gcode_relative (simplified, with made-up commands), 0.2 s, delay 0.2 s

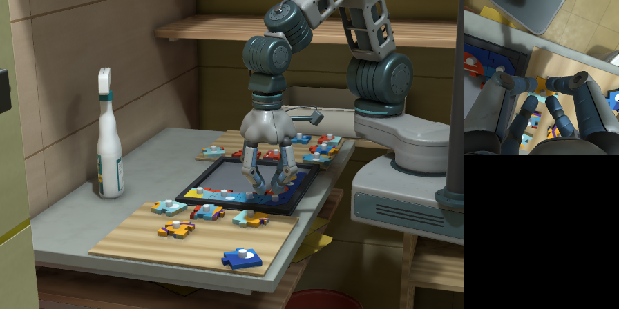R 293 271 89, 0 -1 -100, 18 98 -1, 24, tips 0 -21 157, 22 0 157, 0 22 157, -21 0 157. Base. Camera -466 1528 614, 53 -79 -30, -83 -55 -2

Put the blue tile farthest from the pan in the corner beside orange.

G91 G1 X-15.1 Y48.9 Z-0.1 A0.1 B-0.1 C4.3 S24.2
